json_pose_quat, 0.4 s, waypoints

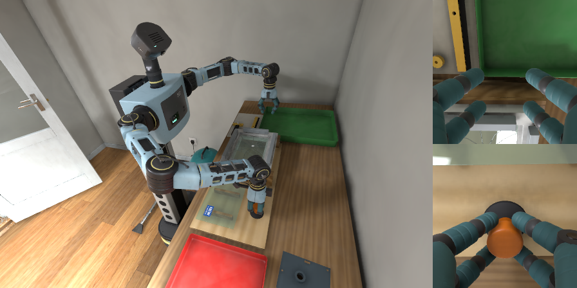R 545 -239 51, 0 0 -100, 1 100 0, 11, tips 19 -13 132, 19 14 131, -19 15 132, -19 -15 131. L 503 321 180, 0 0 -100, 100 0 0, 38, tips 19 27 131, 19 -27 131, -19 -27 131, -19 27 131. Base. Camera 623 -715 756, -33 72 -61, 94 33 -11
{"right": {"position": [0.545, -0.239, 0.051], "rotation": [0.001, 0.006, 1.000, -0.001], "gripper": 0.011, "thumb": [0.019, -0.013, 0.132], "index": [0.019, 0.014, 0.131], "middle": [-0.019, 0.015, 0.132], "ring": [-0.019, -0.015, 0.131]}, "left": {"position": [0.503, 0.321, 0.180], "rotation": [0.001, 0.708, 0.707, -0.001], "gripper": 0.038, "thumb": [0.019, 0.027, 0.131], "index": [0.019, -0.027, 0.131], "middle": [-0.019, -0.027, 0.131], "ring": [-0.019, 0.027, 0.131]}, "base": [0.000, 0.000, 0.000]}

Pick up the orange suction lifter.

{"right": {"position": [0.544, -0.238, 0.070], "gripper": 0.000, "thumb": [0.019, -0.001, 0.126], "index": [0.019, -0.004, 0.123], "middle": [-0.019, -0.003, 0.124], "ring": [-0.019, 0.001, 0.123]}, "left": {"thumb": [0.019, 0.027, 0.132]}}
